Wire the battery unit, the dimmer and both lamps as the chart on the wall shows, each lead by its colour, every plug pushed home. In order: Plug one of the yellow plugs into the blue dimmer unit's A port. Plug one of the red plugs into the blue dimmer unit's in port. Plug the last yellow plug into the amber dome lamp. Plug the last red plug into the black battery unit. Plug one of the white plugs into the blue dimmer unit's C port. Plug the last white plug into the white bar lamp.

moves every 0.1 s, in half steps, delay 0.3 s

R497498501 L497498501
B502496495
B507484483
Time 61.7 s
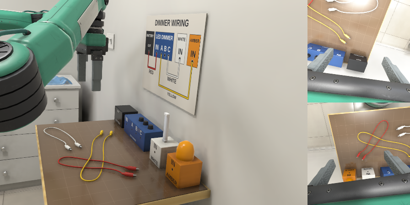C514 R463536419500600499450501587110e452520336 L442535519499600500450500586110e372501575

B513469468
B517457456
B519450448
B520448447
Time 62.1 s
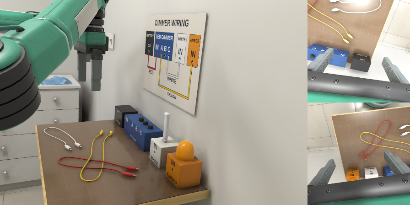C514 R468535405500600499456501590110e452520326 L454535507500600500455500589110e384501569

B518454452
B514464462
B508479476
hold
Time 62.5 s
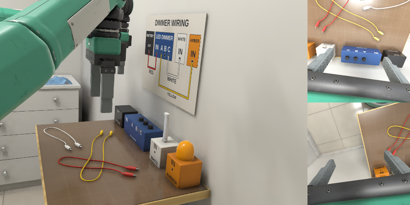C514 R480536372499600500468500595110e452520293 L479535474499600501468499595110e420501544

hold
hold
hold
hold
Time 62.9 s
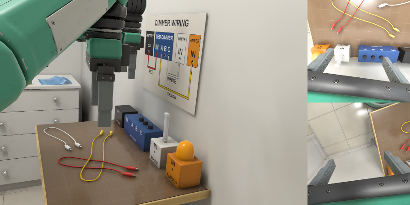C514 R480535363500600499472501596110e451520285 L484535465499600500472499596110e428501537

hold
hold
hold
hold
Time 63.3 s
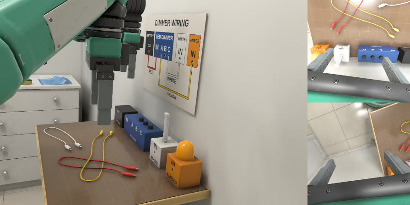C514 R481536362500600500472500596110e450520285 L484535464499600501472499596110e429501536

hold
L494500513500492498460e492486513
L487506530501482496460e479476527
L476522555504466490460e462488546
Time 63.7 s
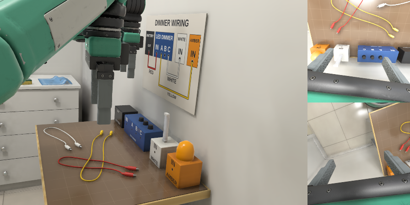C514 R481536363500600499472501596110e450520285 L484535465499600500472500596110e429501537

L469542572506454489460
L468556578506448489460
L471562572506446489500
L472570568508446489500
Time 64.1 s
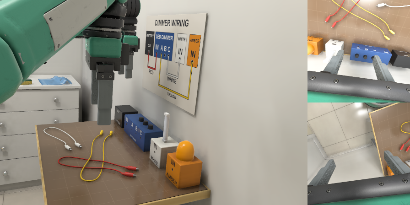C514 R481536363500600499472500596110e450520285 L480540475505600504451499587046e421500546

L473572564510448490500
L473574560512450492500
L476576559511450494500
L478580555511452494500
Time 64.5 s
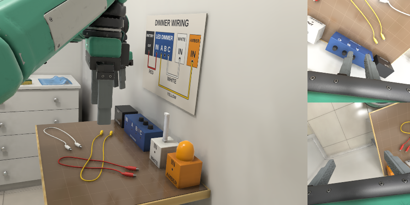C514 R481536363500600499472500596110e450520285 L474557491510599514418500558026e411506555

L479584551513452494500
L480586547513454496500
L481586541511456498500
L486582532511462498500
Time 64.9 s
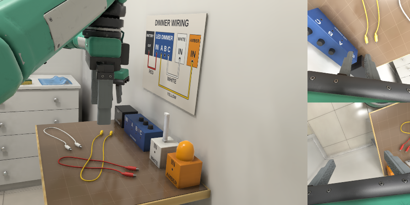C514 R481536363500600499472501596110e450520285 L470572501507597524404500529026e405514558

L490576525508468499500
L493558515506478499500
L495536507504488499500
L496514499
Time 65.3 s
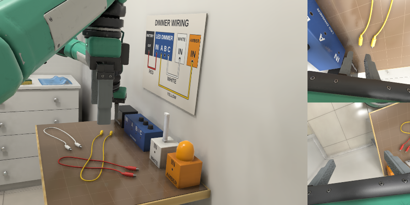C514 R481536363500600499472501596110e450520285 L467592509499594533400500499026e404522557

L498504500500498500500
L498498500
hold
hold
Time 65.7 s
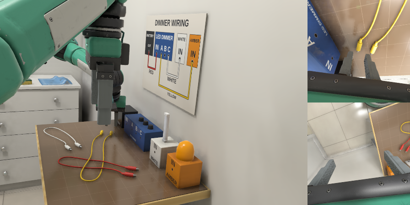C514 R481536363500600499472501596110e450520285 L467595510498594534400500495026e404525556

hold
hold
L498496502
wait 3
L498512502
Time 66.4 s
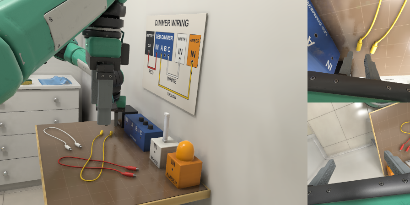C514 R481536363500600499472501596110e450520285 L467595510498594534400500495026e404525556

L498524502500502500500
L498538502
L500544500500502500500
L498538500
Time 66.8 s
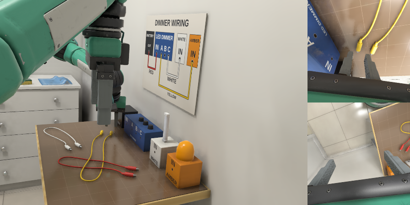C514 R481536363500600499472501596110e450520285 L467597510498594534400500495026e404526556

L498522502
L498508502
hold
hold
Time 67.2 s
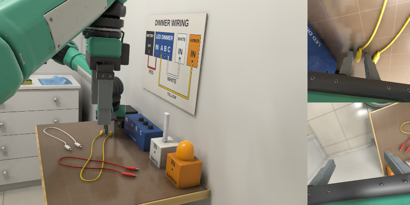C514 R481536363500600499472501596110e450520285 L467605510498594534400500496026e404529555

hold
L498500500
L498498500500500500474
hold
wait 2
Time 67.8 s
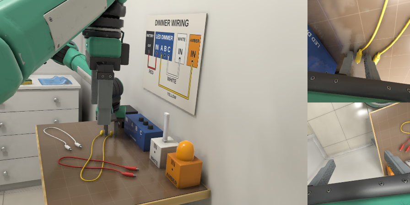C514 R481536363500600499472501596110e450520285 L467605510498594534400500496023e404529555

L498496502
L498486502
L498476500500502498500
L498468498500510498500
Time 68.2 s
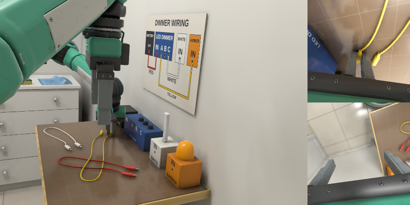C514 R481536363500600499472501596110e450520285 L467605510498594534400499496011e404529555

L501466494500520500500
L509470485500536502500
L514480476500550500500
L519486471500558500500
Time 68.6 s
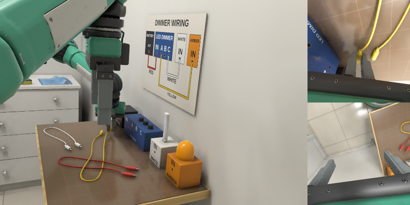C514 R481536363500600499472501596110e450520285 L467599509501594534400500504011e404526556

L519490471500558500500
L519492471500558500500
L521494471498558498500
L523496473498558500500
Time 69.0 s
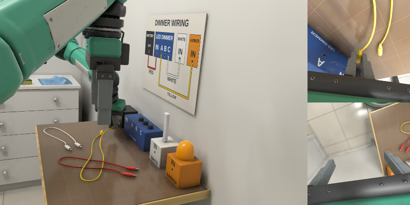C514 R481536363500600499472501596110e450520285 L472596503515594531412499547011e405523556

L524498478500558500500
L525498482500554498500
L525500486500548498500
L517500495500534500500
